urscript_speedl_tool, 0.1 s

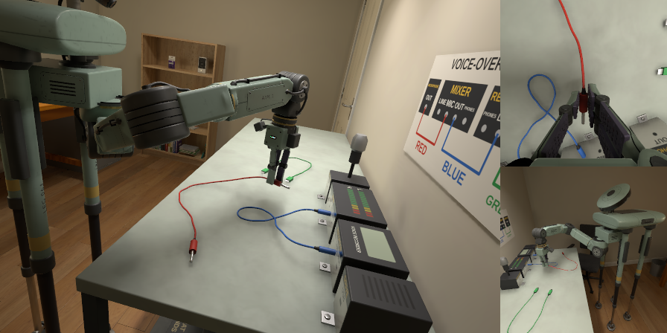R 108 302 735, -1 100 0, 59 1 81, 14. Base. Camera 381, 5 36 93, 99 -14 0

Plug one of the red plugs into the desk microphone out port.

speedl(in_tool([-0.040, 0.233, 0.014, 0.05, -0.06, -0.79]), a=5)
rq_move(255)
set_base([0.000, 0.000, 0.00])
